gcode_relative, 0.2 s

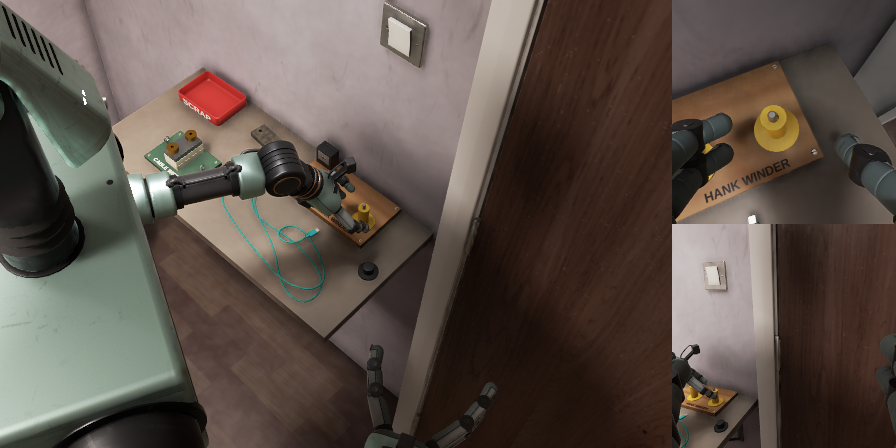R 410 -94 335, 70 71 7, 71 -70 4, 126, tips 0 -75 146, 12 74 147, -12 74 147. L 506 356 84, 60 4 -80, 0 -100 -5, 71, tips 0 45 145, 12 -43 146, -12 -43 146. Base. Camera 134 -403 1195, 24 54 -81, 93 -38 2

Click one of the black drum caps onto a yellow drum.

T1 G91 G1 X-0.4 Y0.1 Z0.2
T2 G91 G1 X-3.8 Y-24.1 Z-0.1 A2.9 B9.7 C-3.9 S72.4
